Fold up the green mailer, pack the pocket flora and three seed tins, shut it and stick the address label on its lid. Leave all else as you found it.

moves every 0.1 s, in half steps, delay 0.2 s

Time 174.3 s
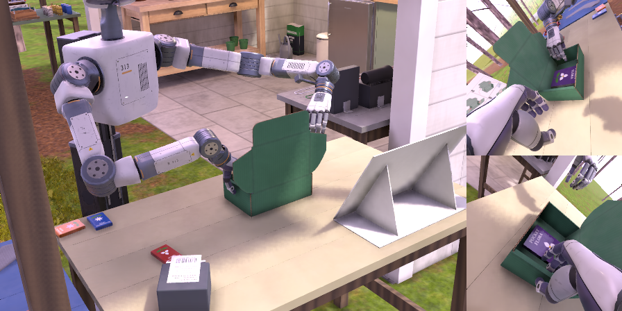C524 R490705651500600500584499554022t516534622i521587628m504554626r487572621l473573609e394669609 L557682710495599488538513591036t515478624i521428625m504427625r487427622l473425609e506638781

Rt501510497i500498499m500489496l500497500
Rt501511497r500498500
Rt501512497i500497500m501487496l500497500
Rt501514496i500497500m501486495r500498500l500496500
Ri500497500
Rt501515495i500497499r500498500l500497500
hold
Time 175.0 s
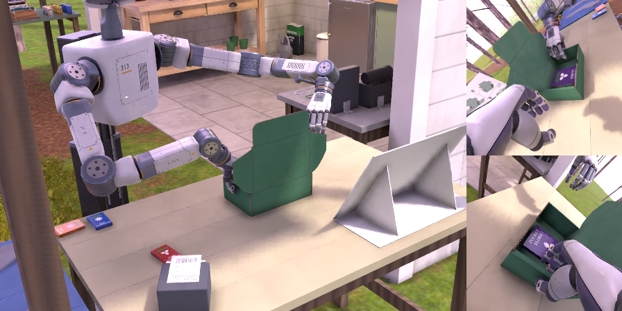C524 R490705651501600500584499554018t516534623i521581626m504554627r487568621l473567609e394669609 L557682710495599488538513591036t515478624i521428625m504427625r487427622l473425609e506638781

hold
Rt502516495r500498500
Ri501496501r500493498
Ri502491499r500492497
Rr500492497
Ri501491498m504486493r501492497
Ri500492498r501493497
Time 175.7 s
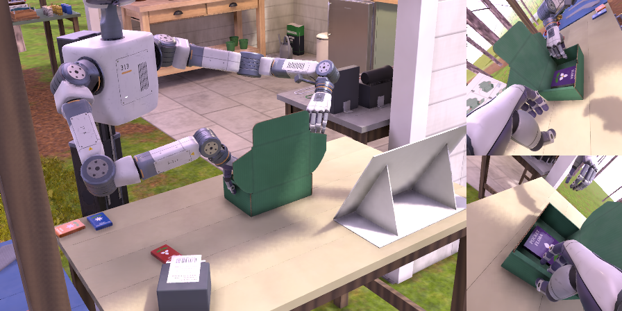C524 R490705651501600500584499554014t515534623i522574626m501553628r487561620l473564609e394669609 L557682710495599488538513591036t515478624i521428625m504427625r487427622l473425609e506638781

Ri499492498r501493496
Ri499493499r501493496
Ri499494499m499490496r501493496
hold
Ri500493498
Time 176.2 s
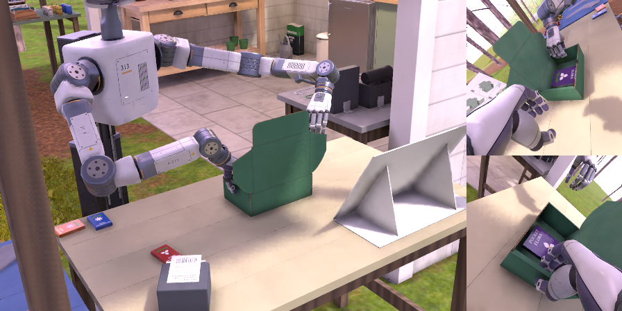C524 R490705650501600500584499554008t516534623i522562622m506553628r487554616l473564609e394668609 L558682710495599488538513591036t515478624i521428625m504427625r487427622l473425609e506638781

Ri500493498
Ri499494498
R498504499i499493497m500493497
R495504489
R491504480
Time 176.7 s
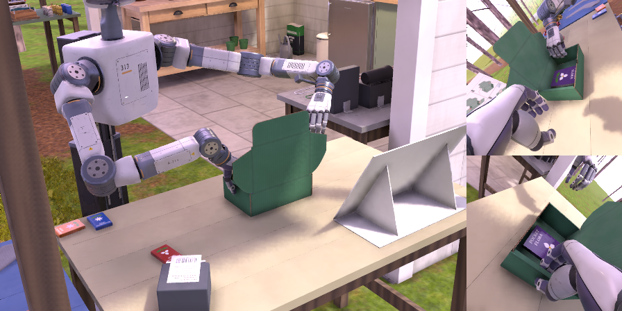C524 R490705651501600500584499554005t516534624i522554621m504553628r487553616l473564609e395668609 L557682710495599488538513591036t515478624i521428625m504427625r487427622l473425609e506638781

R485504467
R481504459
R479504450
R475504445500500500500
R474504439
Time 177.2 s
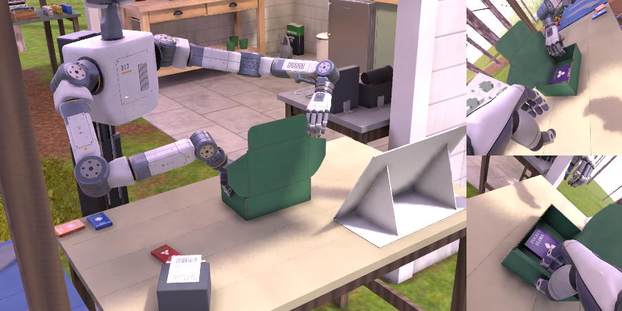C524 R487705644500600500584500554004t516534624i521554621m504553628r488552616l473564609e391668607 L557682710495599488538513591036t515478624i521428625m504427625r487427622l473425609e506638781

R471504437500498500500
R470504433
R472504433e465480476
R473504435
R474504439
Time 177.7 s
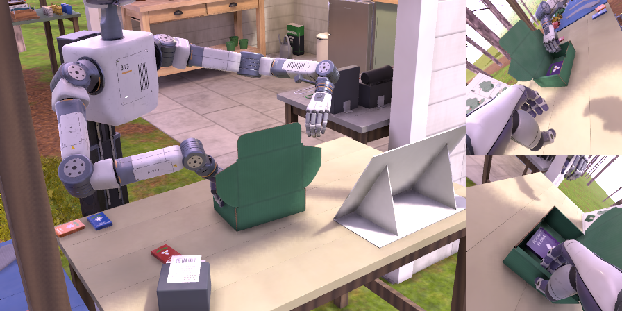C524 R480705629501600500584499555004t517534623i521554621m504553628r488551615l473564609e382665601 L557682710495599488538513591036t515478624i521428625m504427625r487427622l473425609e506638781

R476504446
R480504454
R484504463
R489504472501498502500
R492504484
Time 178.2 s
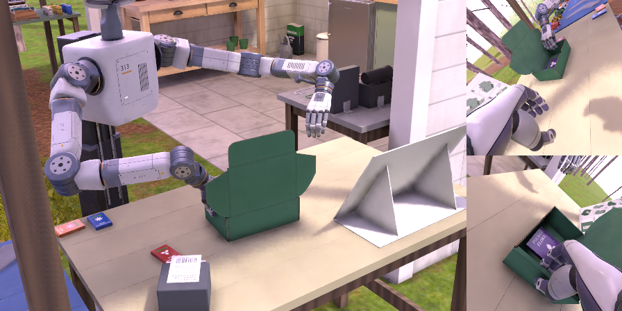C524 R474705616501600500584499555004t517534623i521554621m504553628r488551615l473564609e375661597 L557682710495599488538513591036t515478624i521428625m504427625r487427622l473425609e506638781

R496504491
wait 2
Rt499514495i500496498
Rt498502500i500508504m500503500r500499500l500501500
Rt498484504i501522507m500518503r499510505l499507501
Rt498461502i500544504m500537502r498527509l498519501
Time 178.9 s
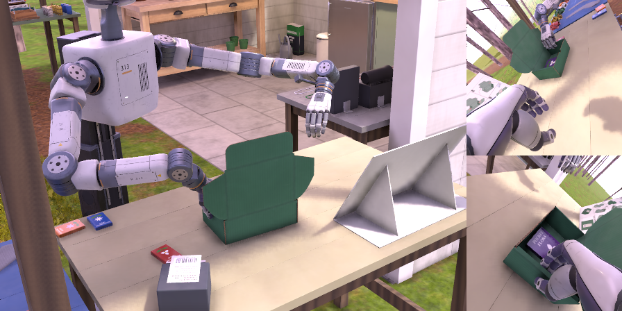C524 R473705613500600500583500556005t517534623i522555622m504553628r488551615l473564609e373660597 L557682710495599488538513591036t515478624i521428625m504427625r487427622l473425609e506638781

Rt499457499i499540499m500545498r499548506l498527498
Rt500470496m500531496r501538503l499527494
Ri499510497r502521499l500520493
Rm500508498r501512498l502512495
Rm500505498l502506497
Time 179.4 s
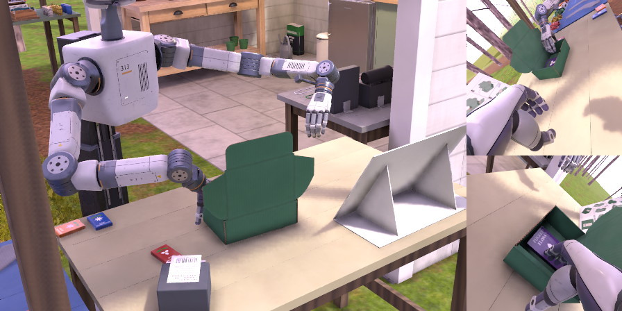C524 R473706613500600500583500556096t515491624i521603625m504601627r487598624l470595607e373660597 L557682710495599488538513591036t515478624i521428625m504427625r487427622l473425609e506638781

R502486499t500511501i500488501m500491499r500493498l502491504
R500458500t500511501
R490436501t500507501i500490500m500488500r500490499
R471430499500498500500t500504500m500495500r500495500
R445446496500496500500t500504500i500501500m501500500
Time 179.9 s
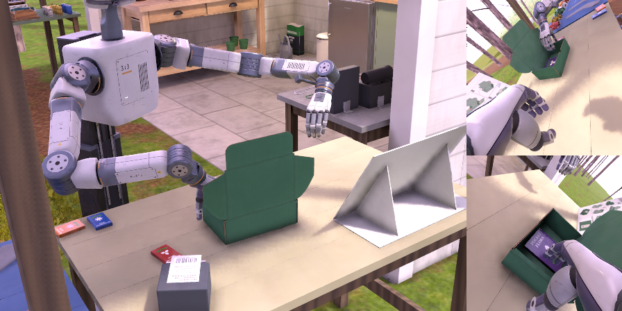C524 R473702613500600501583500555083t515497625i521594626m504597626r488597622l472596607e373659596 L558682710495599488538513591036t515478624i521428625m504427625r487427622l473425609e506638781

R421474492500494500500t500511501i500497501m500499500
R410502480500492500500t500501500i500498500
R413514461500492500500t500506501i500495500m500496500
R427520441500492500500t500499500i500502500m500499500
R443526424501492502500t500497500i500502500
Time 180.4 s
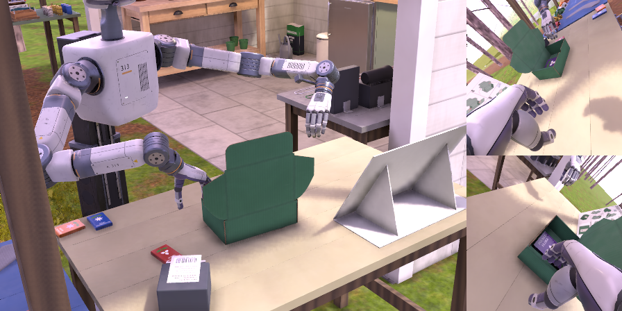C524 R458692611500600500581500559070t515506625i521590626m504592625r488592622l473593607e359652593 L557682710495599488538513591036t515478624i521428625m504427625r487427622l473425609e506638781

R455528415501492502500t500496499m500501500
R460528411501492502500t500497499m500501500
R464526418500494500500
R470522433500496500500
R481514458500496500500
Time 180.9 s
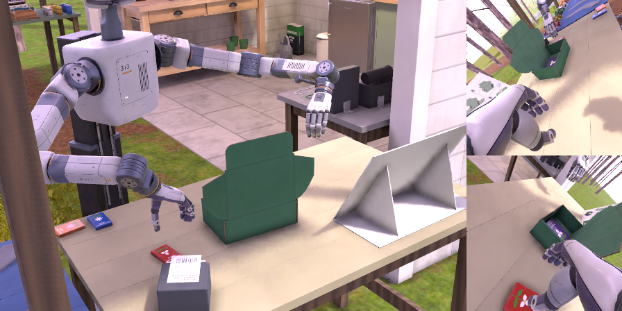C524 R442698590500600500576500565073t515503625i521591626m504591625r488592622l473593607e348648592 L558682710495599488538513591036t515478624i521428625m504427625r487427622l473425609e506638781

R491506480
hold
hold
hold
R501526502e502504501
R502552501500502500500e505512505
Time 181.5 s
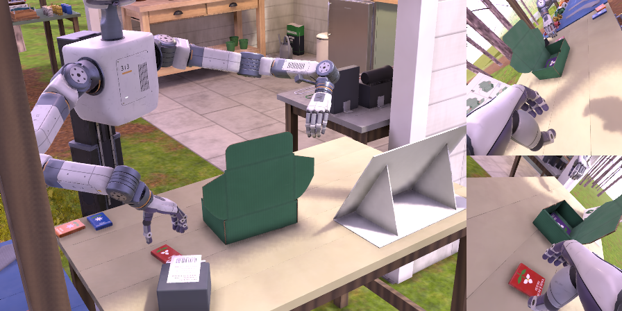C524 R439701583500600500575499566074t515502624i521591626m504591625r488592622l473593607e348648592 L558682710495599488538513591036t515478624i521428625m504427625r487427622l473425609e506638781

R502564501
R500556500
R498546501
R500534500
R501520502
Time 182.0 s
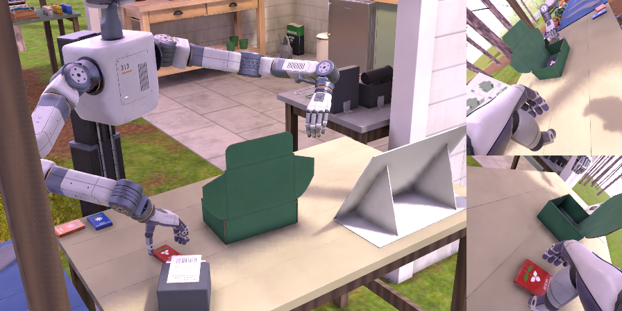C524 R439710583500600501575499566074t515502624i521591626m504591625r488592622l473593607e349651594 L558682710495599488538513591036t515478624i521428625m504427625r487427622l473425609e506638781

hold
R500500500
hold
Rt500505500i500497500m500495500r500495500l500492502
Rl500490502
Rt500505500m500495500r500495500
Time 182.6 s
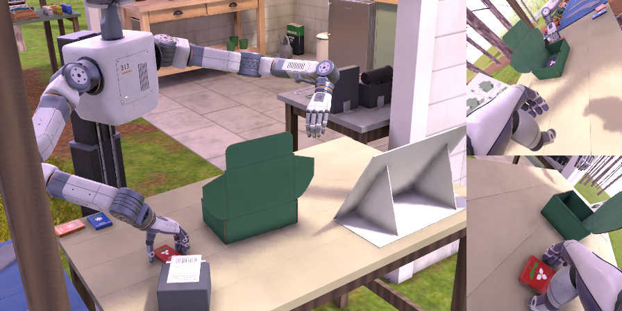C524 R439716583500600500575499566074t515502624i521591626m504591625r488592622l473593608e350653595 L557682710495599488538513591036t515478624i521428625m504427625r487427622l473425609e506638781

Rt500505500i500497500m500495500r500495500l500495500
Rt500505500m500495500r500495500l500496500
Rt500504500i500497500m500495500r500495500l500496500
Rt500504500i500497500m500495500r500495500l500496500
Rt500504500i500497500m500495500r500495500l500496500
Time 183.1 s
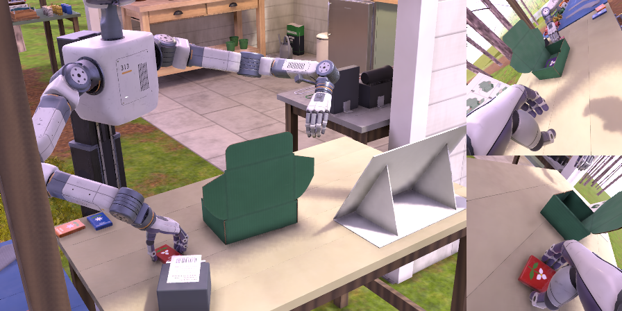C524 R439716583500600500575499566059t515511624i521586626m504582626r488583622l473581609e350653595 L557682710495599488538513591036t515478624i521428625m504427625r487427622l473425609e506638781

Rt500499500i500497500m500499500r500495500l500496500
Rt500499500i500496500r500499500l500496500
Ri500496500r500501500l500496500
Ri500495500l500496500
Ri500495500l500495500
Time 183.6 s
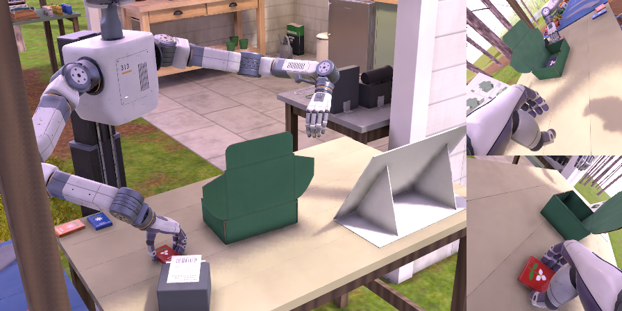C524 R439716583500600500575499566055t515511624i521581626m504579626r488578622l472574609e350653595 L557682710495599488538513591036t515478624i521428625m504427625r487427622l473425609e506638781

Rt500501500i500499500m500499500l500499500
Rt500510499i500497499m500497499r500499500l500504500
Rt501518498i500493499m500495499r500498500
Rt501522497i500489498m500494499r500497500l500504500
hold
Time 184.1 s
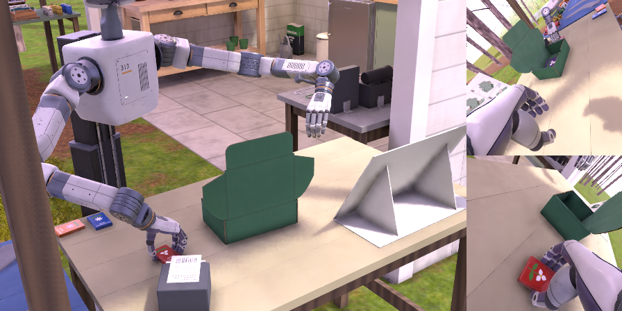C524 R439716583500600500575499566052t515512624i521578626m504579625r488579622l472573609e350653595 L557682710495599488538513591036t515478624i521428625m504427625r487427622l473425609e506638781

Rt501521497i500487498m500492499r500497499l500499500
hold
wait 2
R500470500
R499438504
R499416521500502500500
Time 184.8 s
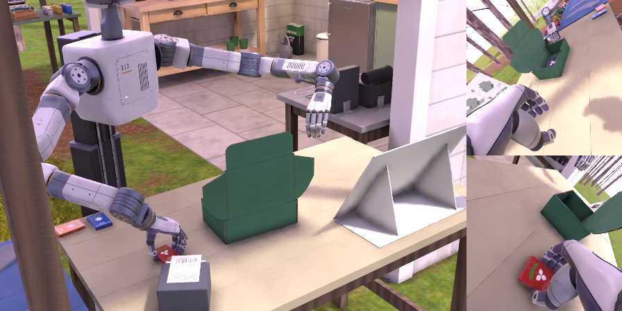C524 R439716583500600500575499566050t516513624i521578625m504578626r488577621l472574609e350653595 L557682710495599488538513591036t515478624i521428625m504427625r487427622l473425609e506638781

R500418546500504500500
R502426570500508500500
R510438584500510500500
R535456586500510500500
R562470579500510500500
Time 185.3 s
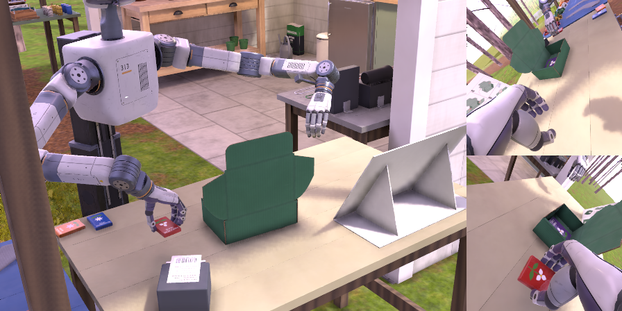C524 R439697593500600500578500563050t516513624i521578625m504578626r488577621l472574609e344646593 L557682710495599488538513591036t515478624i521428625m504427625r487427622l473425609e506638781

R583486571502510501500e572534498
R593496562502510499500
R599500555502510499500
R601500552500510500500
R601500546500510500500
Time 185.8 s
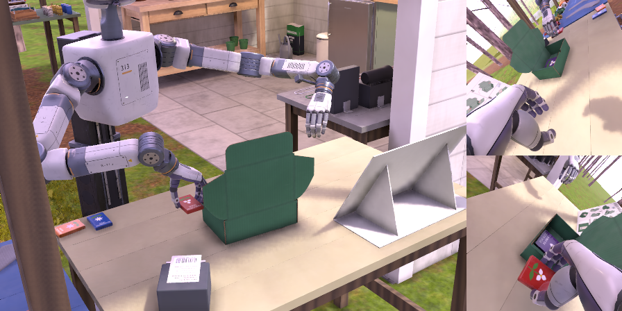C524 R455692611500600500583500556050t516513624i521578625m504578626r488577621l472574609e356650592 L558682710495599488538513591036t515478624i521428625m504427625r487427622l473425609e506638781

R604500543499510498500
R607498538499510498500
R604502535499508498500
R594516527499508498500
R575536519498508501500
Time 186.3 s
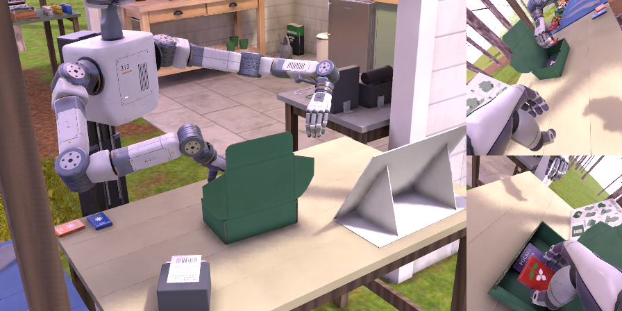C524 R484691623500600501588500548050t516513624i521578625m504578626r488577621l472574609e382658597 L558682710495599488538513591036t515478624i521428625m504427625r487427622l473425609e506638781

R548556508
R521568501499502498500
R503568497
R499556496t500522496m501493498
R499544498
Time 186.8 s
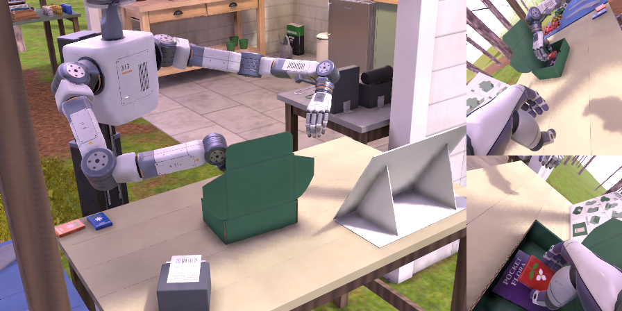C524 R498703626500600501590500544050t516513624i521578625m504578626r488577621l472574609e397662605 L558682710495599488538513591036t515478624i521428625m504427625r487427622l473425609e506638781

R499536498
R500522500
hold
hold
hold
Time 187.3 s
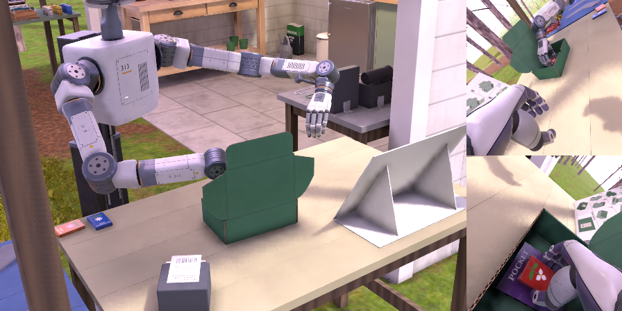C524 R499712626500600500590500544050t515513624i521578625m505578625r488577621l472574609e396666608 L558682710495599488538513591036t515478624i521428625m504427625r487427622l473425609e506638781

Rt500511499i500494499m500496499r500499500
Rt501500500i500499500m500499500r500499500
Rt500498500i500502500m500502500r500502500l500502500
Rt500496500i500504500m500504500r500505500l500505500
Rt499491500i500511500m500512500r500512500l500513500
Rt499490500i500512500m500512500r500512500l501515499
Rt500494500i500508500
R500500500r500504500
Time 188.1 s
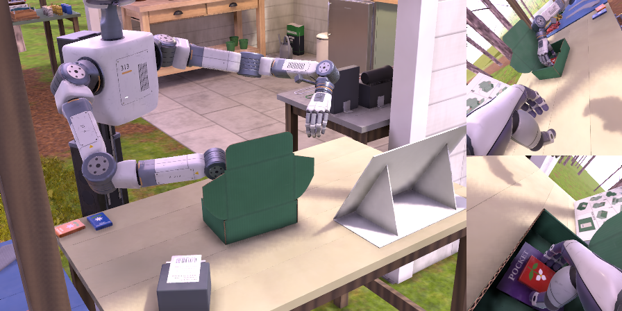C524 R498712626500600500590500544061t515508624i521583626m504583626r488583621l472581610e396666608 L557682710495599488538513591036t515478624i521428625m504427625r487427622l473425609e506638781

Rl500503499
Rt500501500
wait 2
R500484500
R498454501
R497424503
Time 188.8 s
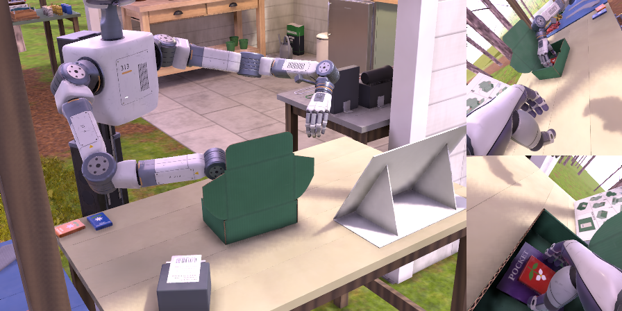C524 R498712626500600500590500544074t515502624i521591626m504592626r487592621l473593608e396666608 L557682710495599488538513591036t515478624i521428625m504427625r487427622l473425609e506638781

R493406504500502500500e502464475
R477410506500510500500e486466471
R450432505500522500500
R429462506501532502500
R421482506501536502500
